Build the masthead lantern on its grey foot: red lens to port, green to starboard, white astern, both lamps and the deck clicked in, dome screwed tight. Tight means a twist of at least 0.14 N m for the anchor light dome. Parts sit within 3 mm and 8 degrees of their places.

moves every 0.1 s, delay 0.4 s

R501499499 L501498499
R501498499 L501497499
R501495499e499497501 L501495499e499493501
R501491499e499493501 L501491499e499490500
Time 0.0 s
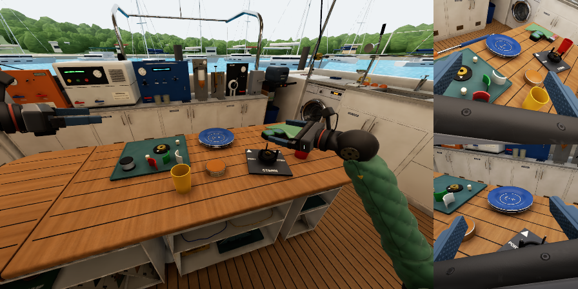C532 R560562372438516577572474564110e654648273 L409541355562524574577496437110e311599233

R501486499e499488500 L501486498e500485500
R501483499e499485500 L501482498e499482500
R501479499e499481500 L501478499e499477501
R501476499e499478501 L501476499e499474501
R501473499e500475503 L501472499e498471501
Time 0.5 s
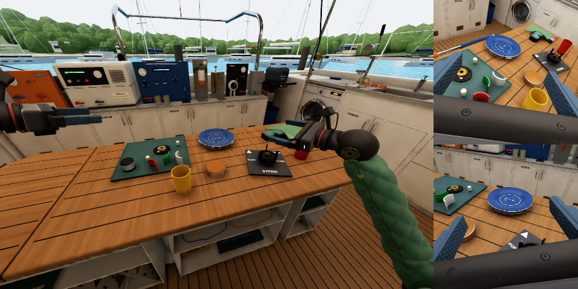C532 R560562372438516577572474564110e654648273 L409541355562524574577496437110e311600233

R501471499e500474505 L501470498e498469502
R501473499e500476504 L501472499e498471502
R501475499e499478502 L501475499e499473501
R501476498e499478501 L501476499e499474501
R501475498e499478502 L501474498e499473501
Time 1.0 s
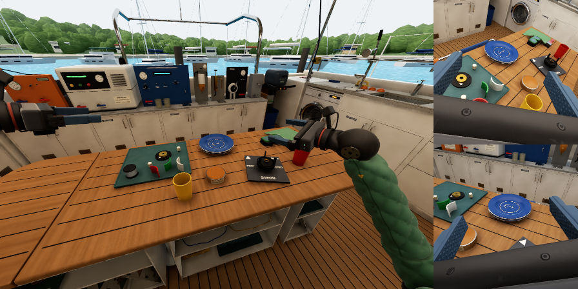C532 R560561372438516577572474564110e654648274 L409540355562524574577496437110e311600233

R501478499e499479501 L501477498e499475501
R501479499e499481500 L501479499e499477500
R501477499e499479501 L501477499e499475501
R501478499e499479501 L501477499e499475501
R501478499e499480500 L501477498e499475501
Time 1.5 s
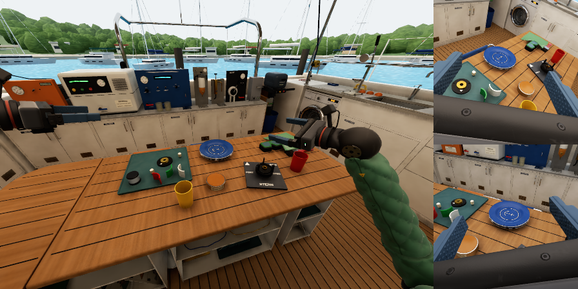C532 R560560372438516577572474564110e655647275 L408539355562524574577496437110e311599233

R502477499e499479501 L502477498e499475501
R502476499e499478501 L502476499e499474501
R501476499e499478502 L501475499e499473501
R501477498e498479501 L501476499e499474500
R501476498e499478501 L501476498e499473501
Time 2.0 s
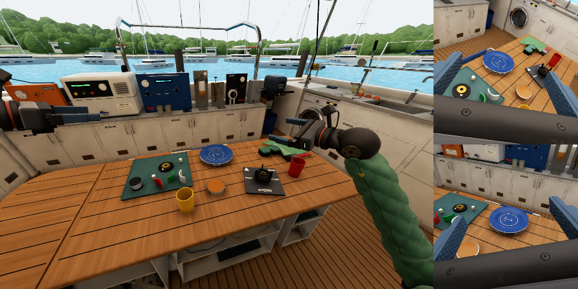C532 R559561372438516577572474564110e655648274 L408539355562524574577496437110e311599233

R501477499e499478500 L501477498e499474500
R501477499e499478501 L501476498e499474501
R501476499e498478502 L501475499e499473502
R502476499e499478501 L501476499e499473501
R502477499e499479501 L501477499e499474501
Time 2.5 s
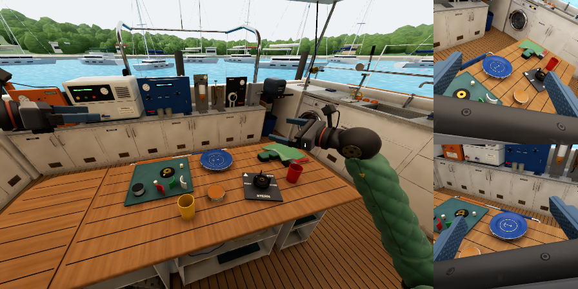C532 R560560372438516577572474564110e655648274 L409539355562524574577496437110e311599233

R501477498e499479501 L502476498e499474501
R501476498e499478502 L502475498e499474501
R501476499e499478502 L501475498e499473501
R502477499e499479501 L501477499e499474501
R501477499e498479501 L501477499e499474501
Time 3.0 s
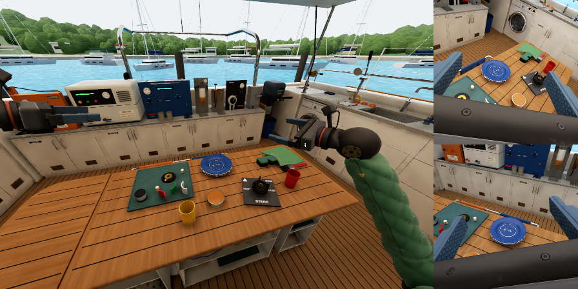C532 R560560372438516577572474564110e655648274 L408539355562524574577496437110e311599233

R501477499e498479501 L502477499e499474501
R501477499e499479501 L501477498e499474500
R502479498e499479499 L501478498e499475500
R502482498e498481497 L501481498e500478499
R501487498e498486497 L502486498e500483500
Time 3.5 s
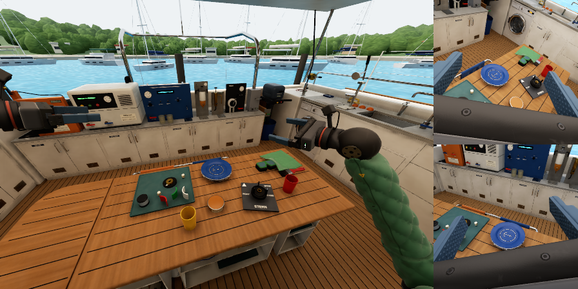C532 R560561372438516577572474564110e654648274 L409540355562524574577496437110e311599233

R501490499e498491500 L502490498e499487501
L501494499
hold
hold
hold
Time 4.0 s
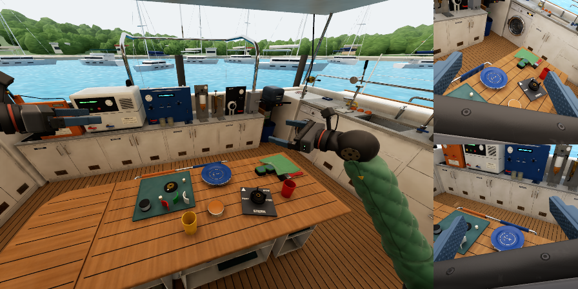C532 R560563372438516577572474564110e654648272 L409541354562524574577496437110e311600232

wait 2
L502498499
L503498500501501499500
L505498502502503497500
L506498503502504496500
L507498506503505494500
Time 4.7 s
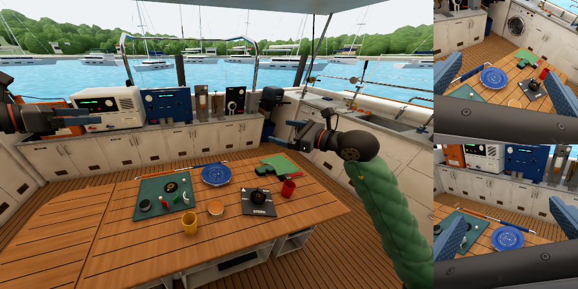C532 R560562372438516577572474564110e654648272 L408541355562524574577496437110e311600232

L508498507504506493500e503507509
L509498509505507492500
L509497512506507490500
L508497515506506488500e504510513
L507497517506505487500e505511514
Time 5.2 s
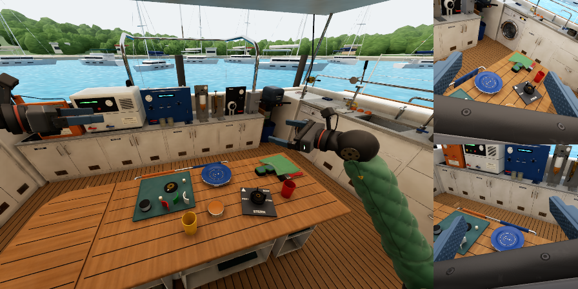C532 R560562372438516577572474564110e654648272 L410541357567518572574494433110e312601233

L506498520507503485500e507513516
L504499524507501484500e508515519
L502501529506500483500e509516522
L500504534506498483500e510517524
L499509539504495483500e512518527
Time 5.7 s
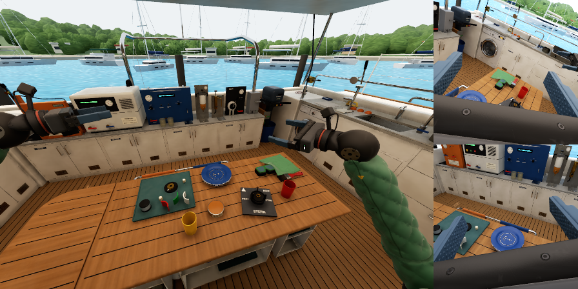C532 R560562372438516577572474564110e654648272 L414540364577498564564487424110e315608239

L499516542502492484500e513518528
L499522547500490485500e513516530
L500530550497488487500
L502538552494486489500e515514533
L506546552491485492500e515512534
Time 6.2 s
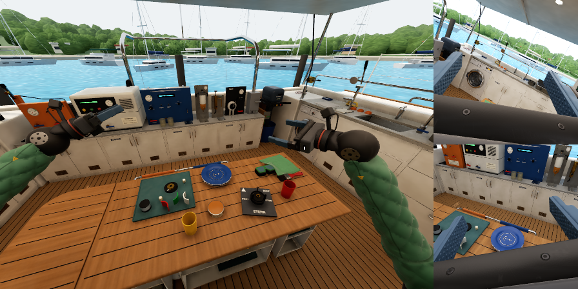C532 R560562372438516577572474564110e654648272 L415543381571470564560477423110e319616248

L510555552488485495500e516509536
L513562549486485498500e516507536
R501498498 L517569545483485501500e516505536
L521575540481487505500e516502536
L523576533480489508500e516500536
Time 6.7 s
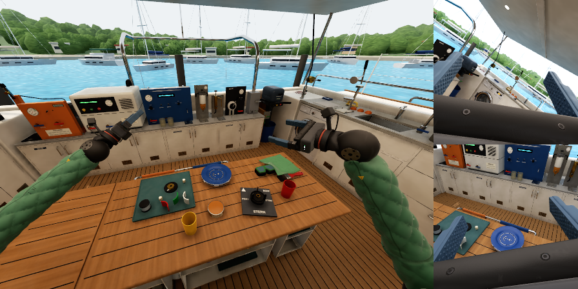C532 R559562371438516577572474564110e654648272 L415560407547462579568459439110e326624263

L525578526479491511500e515498535
L526578519478492513500e515497535
L524575512478494515500e515496533
L523573506478496516500e515495532
L522569500479498516500e515495530
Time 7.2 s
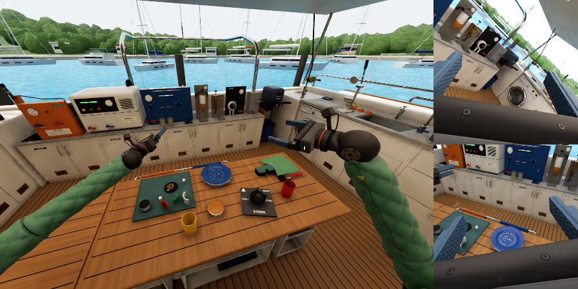C532 R559562371438516577572474564110e654648272 L423597430527489596581449471110e334627278

L518564496479500516500e514494528
L515556493481501515500e513494526
L512550490483501514500e513494524
L509543489485501513500
L507536489486502512500
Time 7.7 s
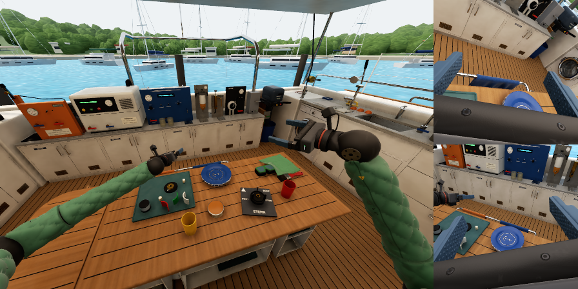C532 R559562371438516577572474564110e654647271 L436637436515531594594467496110e341625293

L506528490489502510500
L503522490491502508500e508496514
L501516493493501506500e506496511
L500509495495501503500e505497509
hold
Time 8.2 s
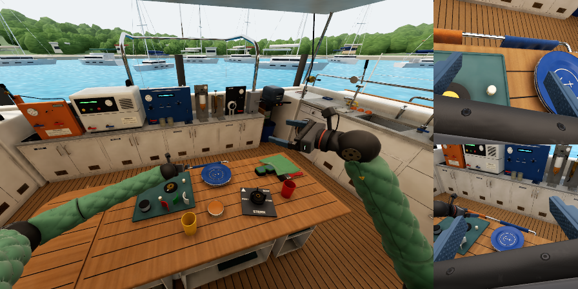C532 R559562371438516577572474564110e654647271 L441662432505558581600491501110e345623302

hold
hold
hold
hold
L500498499500500501500
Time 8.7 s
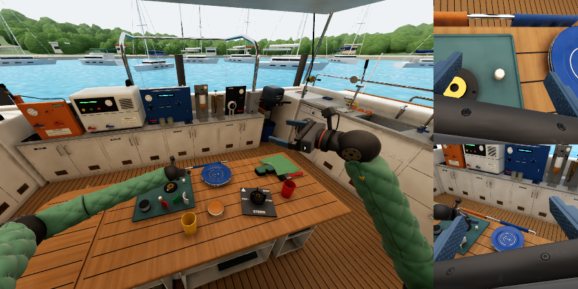C532 R559562371438516577572474564110e654647271 L442670429501567574600500499110e347621305

L500497498
hold
hold
L500499499500500500460
L500504499500500500460
L500511499501500499460
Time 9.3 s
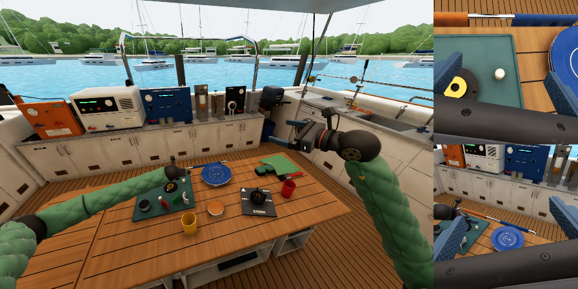C532 R559562371438516577572474564110e654647271 L442670429501567574600500499110e347620306

L500520499501500499460
L499526499500500500462
L500524499500500500500
L500517499
L499507499
hold
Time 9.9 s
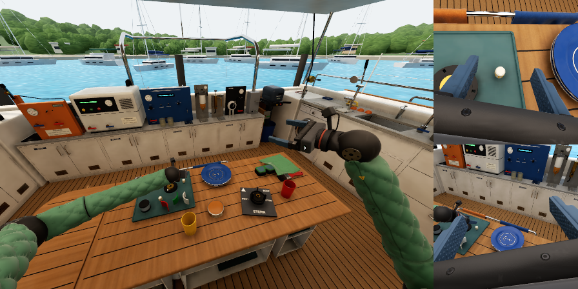C532 R559562371438516577572474564110e654647271 L443674429501567574600500499067e347622305

hold
hold
L500502501
L500507503
L500514507
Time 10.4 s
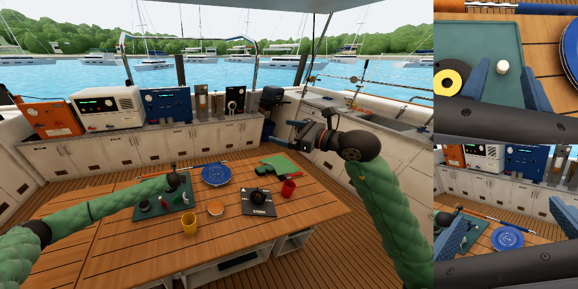C532 R559562371438516577572474564110e654647271 L442682429501567574600500499043e349626304

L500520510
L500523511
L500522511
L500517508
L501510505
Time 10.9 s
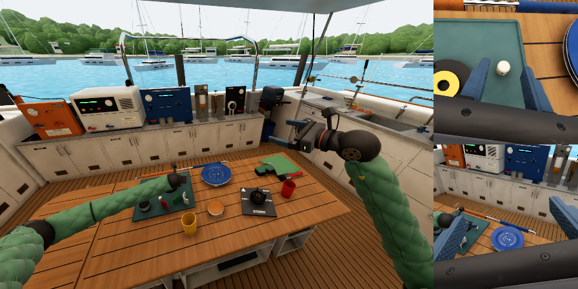C532 R559562371438516577572474564110e654647272 L442687431501567574600500499043e350627305

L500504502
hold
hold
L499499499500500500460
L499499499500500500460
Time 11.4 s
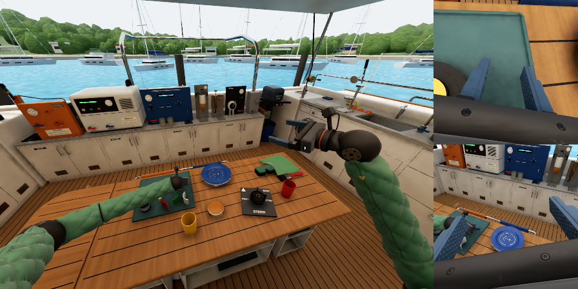C532 R559562371438516577572474564110e654647271 L443696436501567574600500499043e355631306

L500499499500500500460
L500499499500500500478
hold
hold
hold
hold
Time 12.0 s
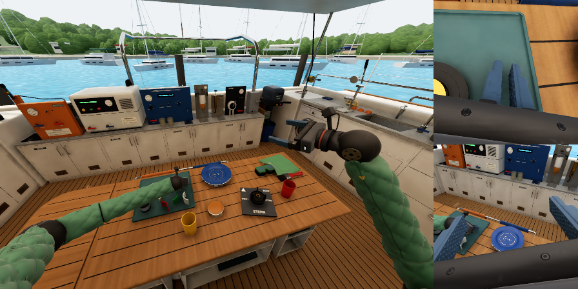C532 R559562371438516577572474564110e654647271 L443696436501567574600500499000e356631307

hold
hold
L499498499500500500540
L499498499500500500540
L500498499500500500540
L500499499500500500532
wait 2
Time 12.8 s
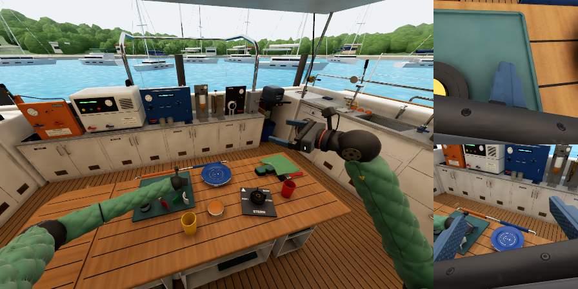C532 R559562371438516577572474564110e654647271 L443696436501567574600500499000e356631307

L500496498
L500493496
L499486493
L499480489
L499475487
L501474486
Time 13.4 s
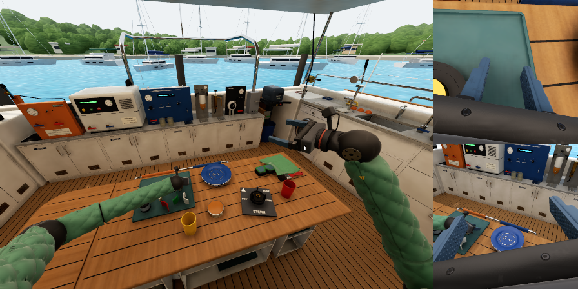C532 R559562371438516577572474564110e654647271 L443696436501567574600500499042e356631307

L500476488
L500483491
L499490494
hold
hold
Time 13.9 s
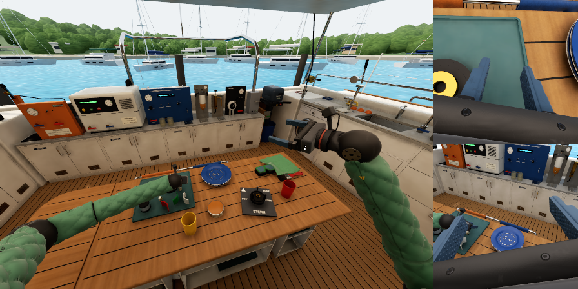C532 R559562371438516577572474564110e654647271 L443687431501567574600500499042e351627305

hold
L499498495499500500500
L498498489498500500500
L497497480496500500500
L496497472494500500500
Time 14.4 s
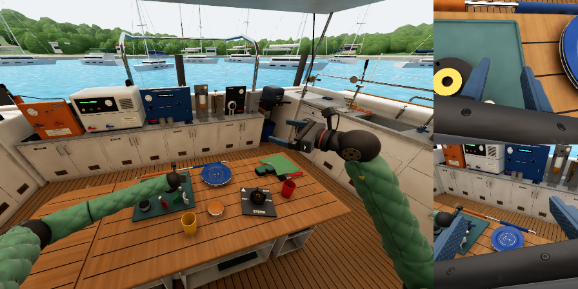C532 R559562371438516577572474564110e654647271 L443682428501567574600500499042e349625304

L495497468493499500500
L495498469493499500500
L497499476494499500500
L497499484
L499499492498500500500
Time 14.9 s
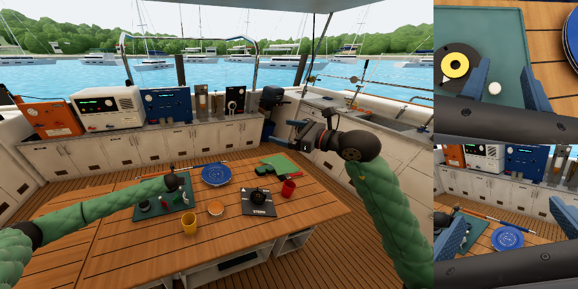C532 R559562371438516577572474564110e654647271 L441681420501572570600500499042e346623302

hold
hold
hold
L500502500
L500507502
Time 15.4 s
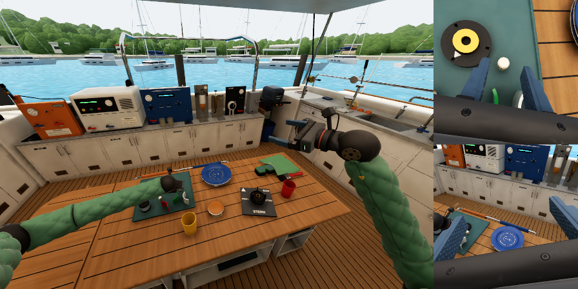C532 R559562371438516577572474564110e654647272 L440681411500577564600500500042e341621298

L500515506
L500522509
L500525510
L499524509
L500517507
L499511504
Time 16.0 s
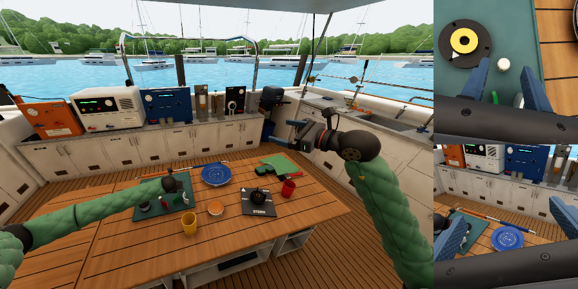C532 R559562371438516577572474564110e654647272 L440685413500577564600500500042e343622299

L500504502
hold
hold
L499499499500500500460
L499499499500500500460
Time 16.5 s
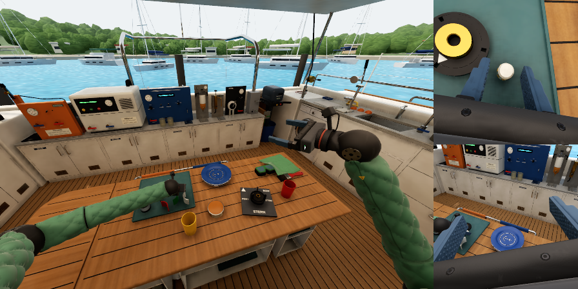C532 R559562371438516577572474564110e654647271 L440696417500577564600500500042e347627300

L499499499500500500460
L500499499500500500466
hold
hold
hold
hold
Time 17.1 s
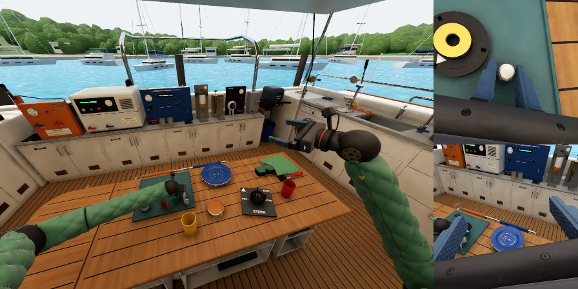C532 R559562371438516577572474564110e654647271 L440696417500577564600500500019e347627300

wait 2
L500492499
L501484499
L505471498
L513462497500502500500
L528461495499505500500
L543468492498508500500
L555479490497510501500
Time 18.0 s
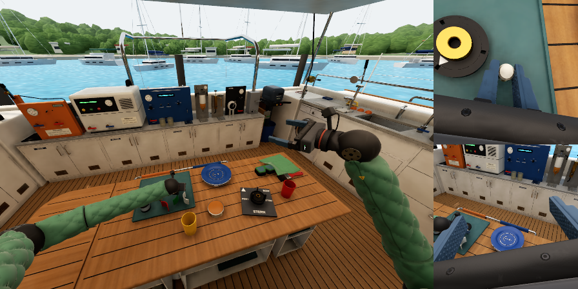C532 R559562371438516577572474564110e654647271 L440693417500577564600500500019e347626301

L563487489497512501500
L566492489498513500500
L568493488499513500500
L567492488499513500500e538511526
L565493488499513500500
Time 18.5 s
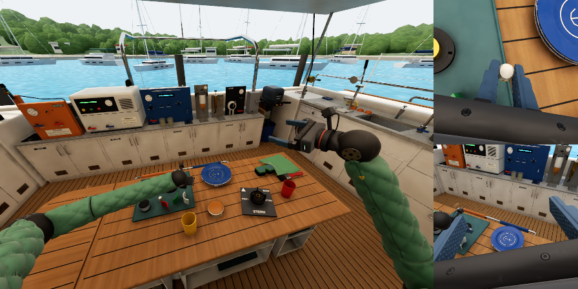C532 R559562371438516577572474564110e654647272 L460678414507579561599501488018e350622308

L566493488499513499500
L565493488500512499500
L564493488500512499500
L565493488500513499500
L564491489501513499500e545505521
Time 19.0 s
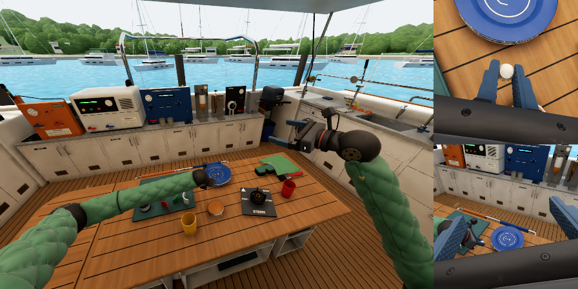C532 R559562371438516577572474564110e653647271 L494675408520580556594501465019e367627321

L565492488501512499500
L565493488501512499500
L565492488502513498500
L561492488502512498500
L558494488502511498500e546502512
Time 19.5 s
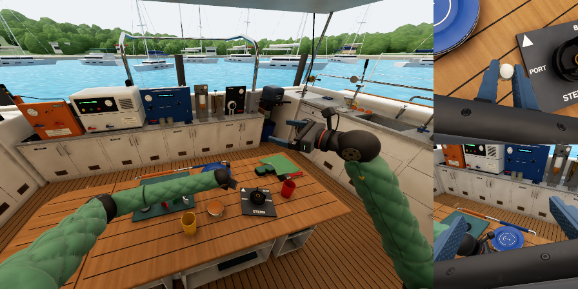C532 R559562370438516577572475564110e653647271 L528672402533580551584500445019e388629333

L547499491502509499500e539504508
L532506494502506499500
L516510496501503499500
L506511497
L500508499
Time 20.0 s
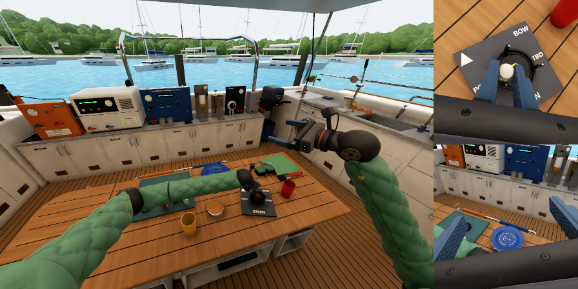C532 R559562370438516577572475564110e653647271 L560670397545577545571500429019e410629341

hold
hold
hold
L499503499
L499508499501501500500
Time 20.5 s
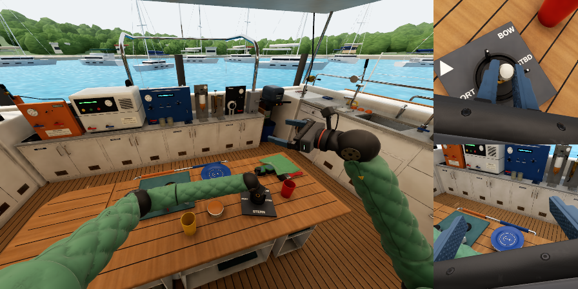C532 R558562370438516577572474564110e652647272 L566674396547577544568500427019e418632341

L499512499
L499512500
L499512500
L499510500
L499508499
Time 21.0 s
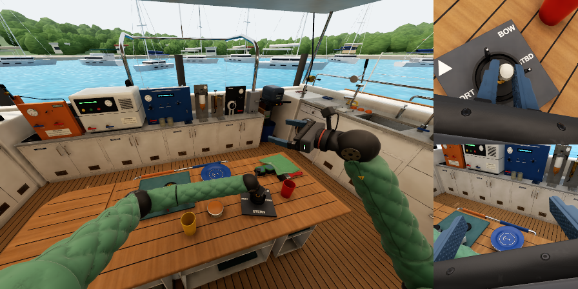C532 R558562370438516577572474564110e652647272 L566677396547576544567501426019e418632341

L499506499
L499506499
L499506499
L499507499
L499507499
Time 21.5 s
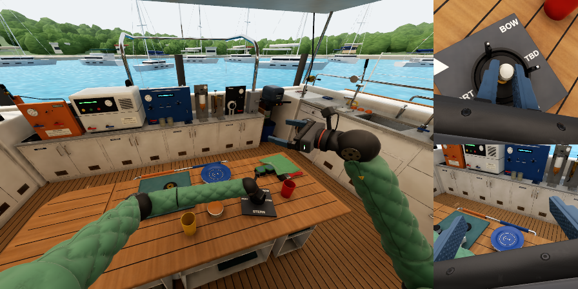C532 R558562370438516577572475564110e652647272 L566683396547576544567501426019e418635339

L499509499
L499511499
hold
hold
L499505499
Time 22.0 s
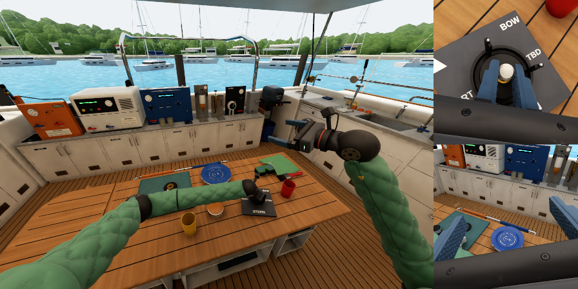C532 R559562371438516577572474564110e653647272 L566686396548576544567501426019e418636339

L499501499
L499498499
L499496499
L499495499
Le505502499
